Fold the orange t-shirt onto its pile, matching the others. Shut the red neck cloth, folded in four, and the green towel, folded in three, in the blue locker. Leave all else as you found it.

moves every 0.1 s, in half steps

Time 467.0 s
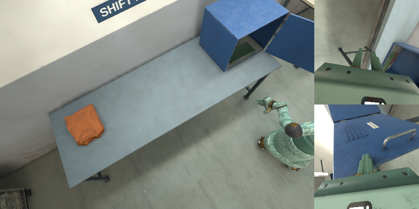C566 R832795482410534527533594491000e928780412 L682863403465575556460434564025e682777317

R470498464500504500500
R465500460500504500500
R464500459500504500500e504484502
R462498459499504502500
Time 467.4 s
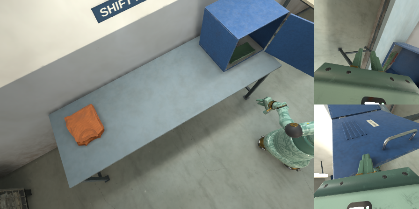C566 R825795474411534530533594490000e930778412 L682863403465575556460434564025e682777317

R462498459499504502500
R461498460
R460500462498502499500
R461498465500504500500
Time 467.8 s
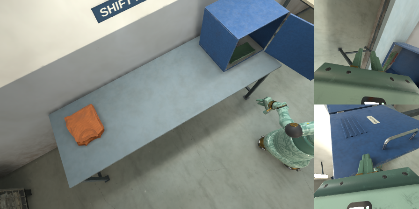C566 R817795467412534532532594489000e928777413 L682863403465575556460434564025e682777317

R459500464500504500500
R458498466
R458500466500502500500
R459500470500504500500
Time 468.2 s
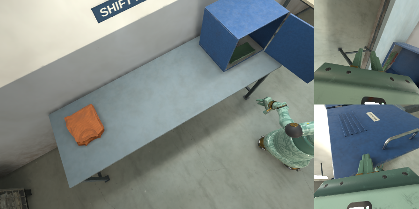C566 R808795460413534535532594488000e924782416 L682863403465575556460434564025e682777317

R456500471500504500500
R455498473500504500500
R454498475500504500500
R456500476
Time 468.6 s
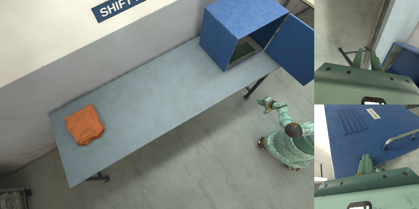C566 R799795455414534538531594487000e915790419 L682863403465575556460434564025e682777317

R456500476500502500500
R455498478500504500500
R453498477500504500500
R453500477500504500500
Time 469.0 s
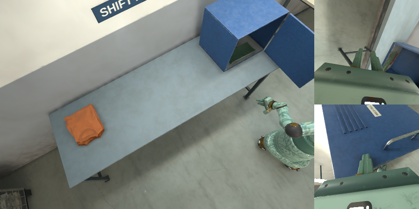C566 R788795450415534541531594486000e904796422 L682863403465575556460434564025e682777317

R453500477
R453500477500502500500
R454500481500504500500
R453500483499504502500
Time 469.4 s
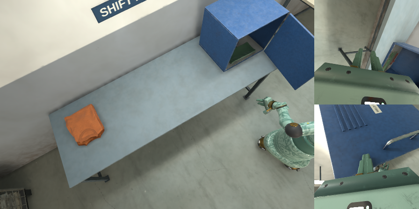C566 R780795446416534543531594485000e892802424 L682863403465575556460434564025e682777317

R452500485500504500500
R451498487500504500500
R450498488500504500500
R450498488
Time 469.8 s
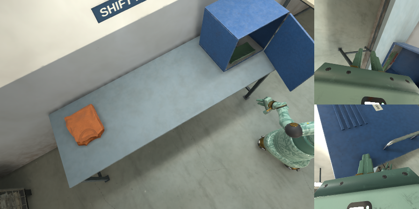C566 R768795442418534546530594483000e879805424 L682863403465575556460434564025e682777317

R450500488500504500500
R451500491
R451500491500504500500
R450498493500504500500
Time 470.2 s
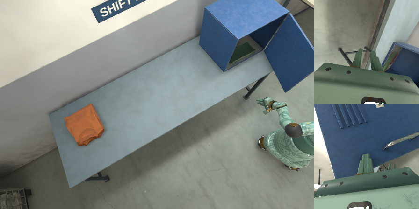C566 R757795440419534548530594483000e867806423 L682863403465575556460434564025e682777317

R450498495500504500500
R450498495
R451498497500504500500
R451500497
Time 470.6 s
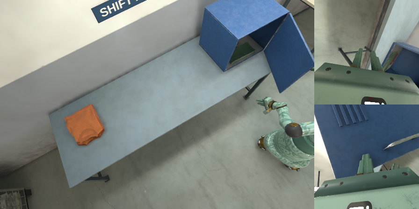C566 R746795439421535550529594482000e855806422 L682863403465575556460434564025e682777317

R450500499502502501500
R450498499502502501500
R451498502499502502500
R451498502499502502500
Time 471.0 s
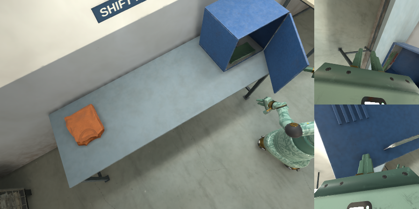C566 R736795439422534552529594482000e845804419 L682863403465575556460434564025e682777317

R452498505500504500500
R452498505
R451500506500502500500
R454500505500502500500
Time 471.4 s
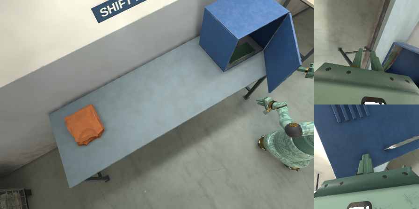C566 R724795441423534553528594481000e835800417 L682863403465575556460434564025e682777317

R460498506
R469498506
R480500504
R493500501500502500500
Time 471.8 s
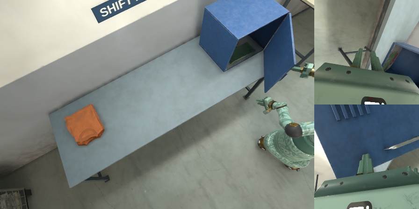C566 R717795442423534554528594481000e829796415 L682863403465575556460434564025e682777317

R498498499
hold
hold
hold
B501500500
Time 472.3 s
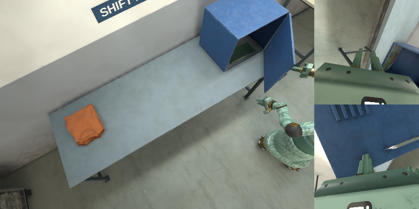C566 R717795442424534555528594480000e828796414 L682863403465575556460434564025e682777317

B503501500
B504503500
B505503500
B507504500
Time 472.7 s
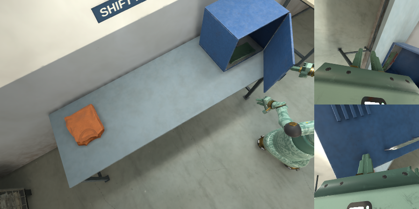C566 R715795443424534555528594480000e827796416 L681863404465575556460434564025e680777319

B508504500
B508504500
B509505500
B509505500
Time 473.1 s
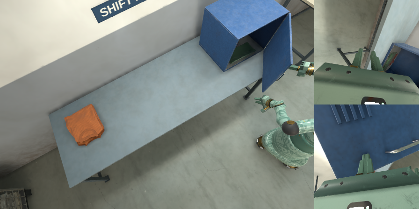C566 R713795446424534555528594480000e824796418 L678862407465575556460434564025e677777321

R499500502 B509505500
B509505500
B508505500
B507504500
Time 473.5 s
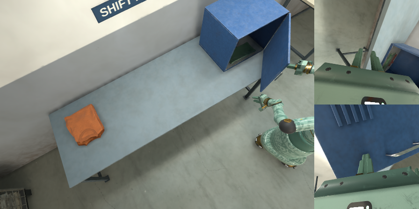C566 R709795449424534555528594480000e821796421 L675863410465575556460434564025e674777324

B507504500
B506503500
B504502500
B503502500
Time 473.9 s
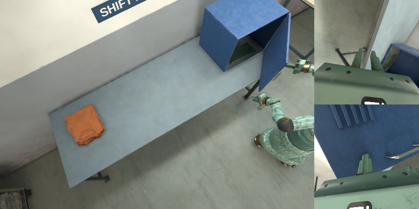C566 R707795451424534555528594480000e819796423 L673863412466575556460434564025e672777326

hold
hold
B501501500
B503502500
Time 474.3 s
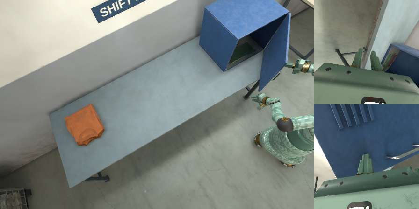C566 R707795451424534555528594480000e819796424 L672862412465575556460434564025e672777327

B505502500
B506503500
B507504500
B508504500
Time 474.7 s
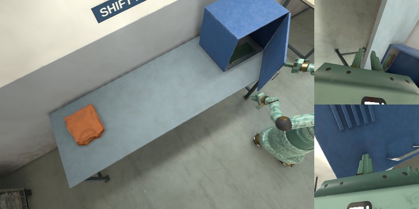C566 R705795453424534555528594480000e817796426 L670863414465575556460434564025e670777329

B508504500
B508505499
B509505499
B509505500
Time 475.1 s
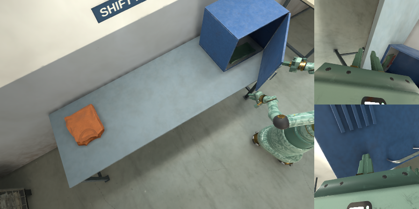C566 R702795456424534555528594480000e814796429 L667862417466575556461434564025e667777332

B509505500
B509505500
B507504500
B506503500
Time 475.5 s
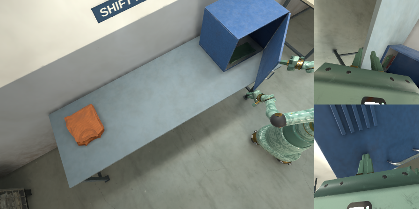C566 R699795459424534555528594480000e811796431 L664863420466575556460434564025e664777334

B505503500
B504503500
B503502500
hold
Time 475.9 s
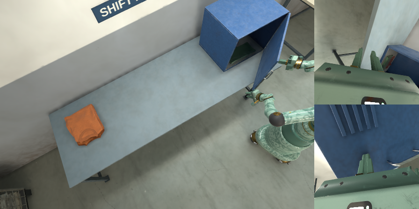C566 R697795460424534555528594480000e809796433 L663863422466575556460434564025e662777336

hold
B502501500
B504502500
B505502500
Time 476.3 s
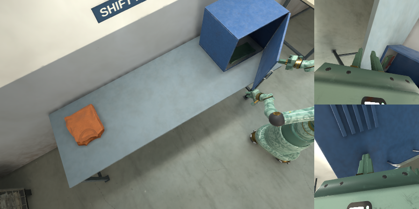C566 R697795461424534555528594480000e809796433 L662862422465575556461434564025e661777337

B506503500
B507504500
B507504500
B508505500
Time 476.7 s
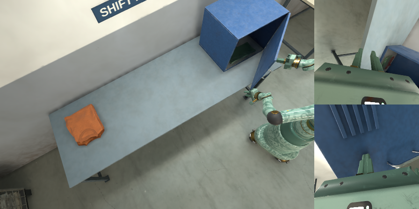C566 R695795463424534555528594480000e806796436 L660863424466575556460434564025e659777339

B509505500
B509505500
B509505500
B509505500
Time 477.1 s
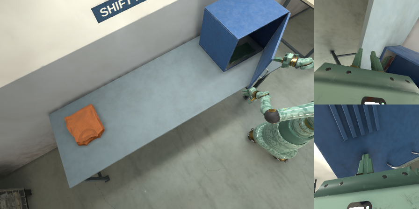C566 R691795466424534555528594480000e803796439 L657863427466575556460434564025e656777342

B508504500
B507504500
B506504500
B505503500
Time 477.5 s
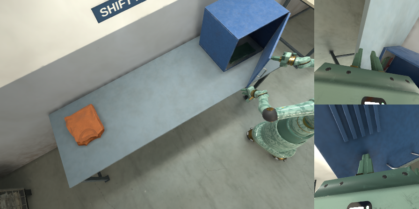C566 R689795468424534555528594480000e801796441 L654863430466575556460434564025e653777344

B504502500
hold
B501501500
B501501500
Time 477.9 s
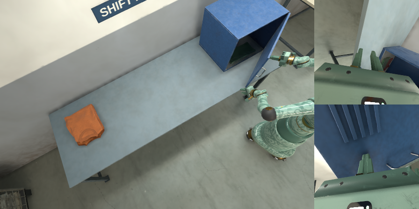C566 R688795470424534555528594480000e800796442 L653863431466575556460434564025e653777345

B502501500
B504502500
B505503500
B506503500
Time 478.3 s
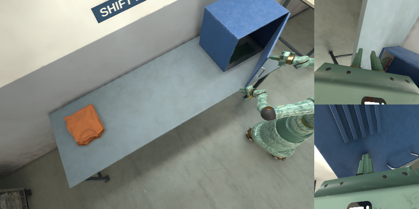C566 R687795471424534555528594480000e798796443 L652863432466575556460434564025e651777346

R500500500 B507504500
B508504500
B509504500
B509505500
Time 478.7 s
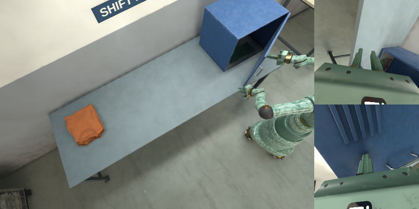C566 R684795473424534555528594480000e796796446 L649863434466575556460434564025e649777349

B509505500
B509505500
B508505500
B508505500
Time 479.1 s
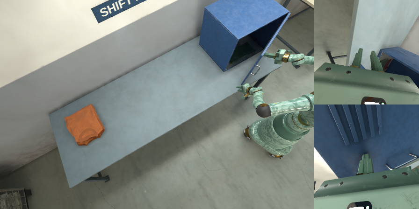C566 R681795476424534555528594480000e793796449 L646863438466575556460434564025e646777352

B507504500
B506503500
B505503500
B504502500
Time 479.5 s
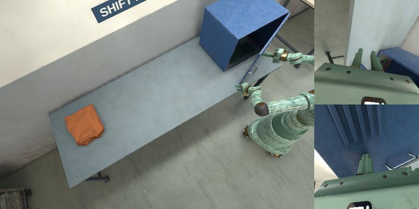C566 R679795478424534555528594480000e790796451 L644863440466575556460434564025e643777354

hold
B501501500
B501501500
B502501500
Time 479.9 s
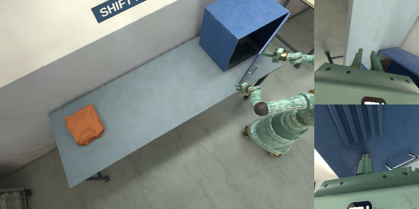C566 R678795479424534555528594480000e790796451 L643862440466575556460434564025e643777355

B504502500
B505503500
B506503500
B507504500
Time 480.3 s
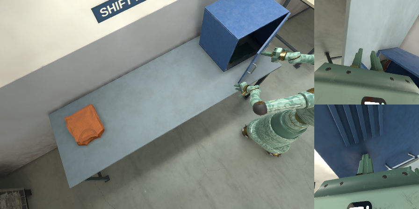C566 R676795480424534555528594480000e788796453 L642863442466575556460434564025e641777356

B508505500
B509505499
B510505500
B509505500
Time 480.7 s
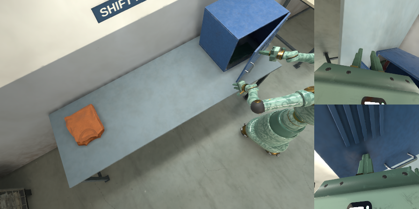C566 R673795483424534555528594480000e785796456 L639863445466575556460434564025e638777359

B509505500
B509505500
B508504500
B507504500
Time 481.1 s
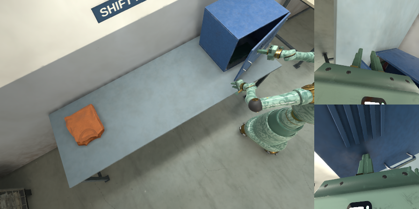C566 R670795487424534555528594480000e782796459 L636863448466575556460434564025e635777362

B506503500
B505503500
hold
B501501500
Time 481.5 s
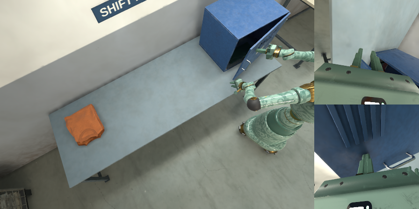C566 R669795488424534555528594480000e780796460 L634863449466575556461434564025e633777364

B501500500
B502501500
B503502500
B505503500
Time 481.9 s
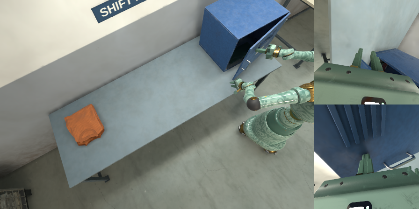C566 R668795489424534555528594480000e780796461 L633862450466575556461434564025e633777364

B506503500
B507504500
B508505500
B509505500
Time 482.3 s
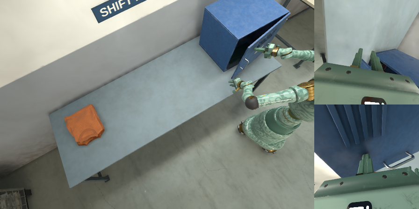C566 R666795491424534555528594480000e777796463 L631862452466575556461434564025e630777367

B509505500
B508504500
B508504500
B507504500
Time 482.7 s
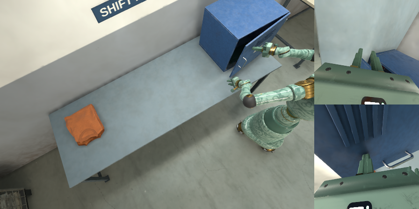C566 R663795494424534555528594480000e774796466 L628863455466575556461434564025e627777370

B505503500
hold
hold
hold
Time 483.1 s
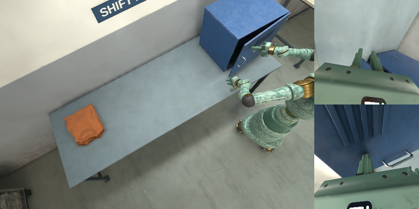C566 R661795495424534555528594480000e773796467 L627863456466575556460434564025e626777370

R501498503
R498500505
R496500509
R496500509
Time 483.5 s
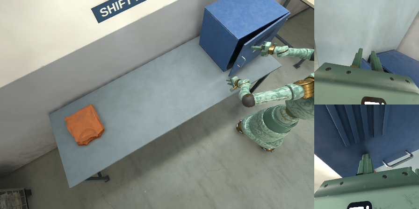C566 R661795496424534555528594480000e773796467 L627863456466575556461434564025e626777370

R497500512
R497498512
R497498512
R498498510
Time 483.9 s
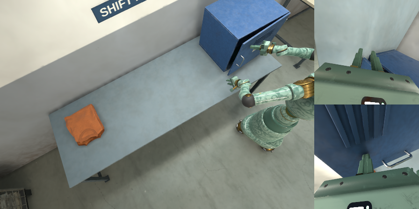C566 R660795498424534555528594480000e772794468 L627863456466575556460434564025e626777370

R498498510
R498500510
R496500509
R497500512
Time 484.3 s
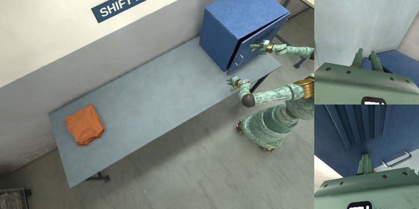C566 R659795500424534555528594480000e772793468 L627863456466575556461434564025e626777370

R497500512
R498498510
R496498509
R496498509
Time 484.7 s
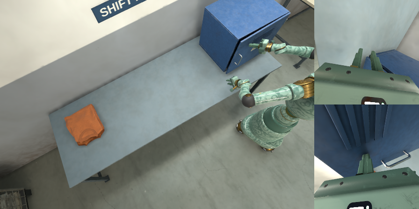C566 R658795502424534555528594480000e771792468 L627863456466575556461434564025e626777370

R496498509
R496500509
R496498509
R496498509
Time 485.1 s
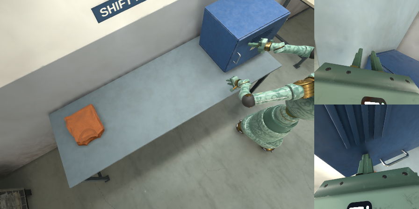C566 R657795505424534555528594480000e770790468 L627863456466575556461434564025e626777370

R496498509
R498500510
R500500500
hold
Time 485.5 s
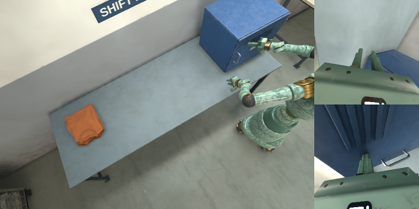C566 R657795506424534555528594480000e770789468 L627862456466575556461434564025e626777370

hold
hold
hold
hold
